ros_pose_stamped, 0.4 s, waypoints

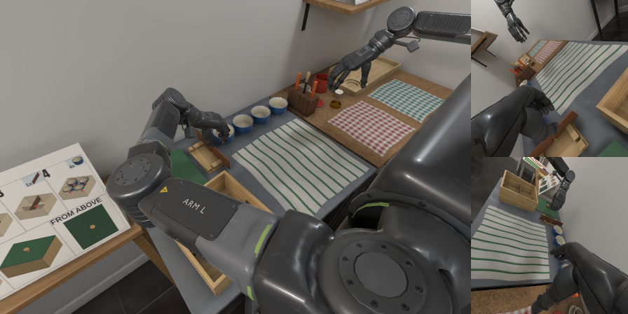R 345 -443 241, 0 0 -100, 52 85 0, 96, tips 15 -12 123, 21 106 124, 4 106 125, -13 107 122, -28 104 102. L 521 22 141, 1 -9 -100, 27 96 -8, 24, tips 15 -27 125, 21 -66 126, 4 -66 126, -13 -67 122, -27 -69 109. Base. Camera 60 329 692, 50 -42 -75, -66 -75 -2
right_pose: {position: {x: 0.3453, y: -0.4426, z: 0.2412}, orientation: {x: -0.271, y: -0.962, z: 0.000, w: 0.001}}
right_gripper: {position: 0.0960}
right_thumb: {thumb_x: 0.0150, thumb_y: -0.0121, thumb_z: 0.1231}
right_index: {index_x: 0.0211, index_y: 0.1057, index_z: 0.1242}
right_middle: {middle_x: 0.0040, middle_y: 0.1063, middle_z: 0.1253}
right_ring: {ring_x: -0.0125, ring_y: 0.1067, ring_z: 0.1216}
right_little: {little_x: -0.0282, little_y: 0.1044, little_z: 0.1022}
left_pose: {position: {x: 0.5209, y: 0.0216, z: 0.1412}, orientation: {x: 0.136, y: 0.990, z: -0.043, w: 0.009}}
left_gripper: {position: 0.0240}
left_thumb: {thumb_x: 0.0151, thumb_y: -0.0273, thumb_z: 0.1248}
left_index: {index_x: 0.0209, index_y: -0.0663, index_z: 0.1255}
left_middle: {middle_x: 0.0038, middle_y: -0.0663, middle_z: 0.1256}
left_ring: {ring_x: -0.0126, ring_y: -0.0667, ring_z: 0.1215}
left_little: {little_x: -0.0271, little_y: -0.0687, little_z: 0.1095}
base: {forward: 0.0000, left: 0.0000, turn_left: 0.000}

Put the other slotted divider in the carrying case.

right_pose: {position: {x: 0.3453, y: -0.4424, z: 0.2414}, orientation: {x: -0.271, y: -0.962, z: 0.000, w: 0.000}}
right_thumb: {thumb_x: 0.0149, thumb_y: -0.0120, thumb_z: 0.1231}
right_index: {index_x: 0.0211, index_y: 0.1056, index_z: 0.1243}
right_ring: {ring_x: -0.0126, ring_y: 0.1067, ring_z: 0.1216}
left_pose: {position: {x: 0.5383, y: 0.0043, z: 0.0845}, orientation: {x: 0.113, y: 0.993, z: -0.046, w: 0.012}}
left_gripper: {position: 0.0243}
left_thumb: {thumb_x: 0.0150, thumb_y: -0.0272, thumb_z: 0.1248}
left_index: {index_x: 0.0209, index_y: -0.0667, index_z: 0.1255}
left_middle: {middle_x: 0.0038, middle_y: -0.0664, middle_z: 0.1256}
left_ring: {ring_x: -0.0126, ring_y: -0.0671, ring_z: 0.1214}
left_little: {little_x: -0.0270, little_y: -0.0689, little_z: 0.1095}
base: {forward: -0.0001, left: 0.0001, turn_left: 0.000}
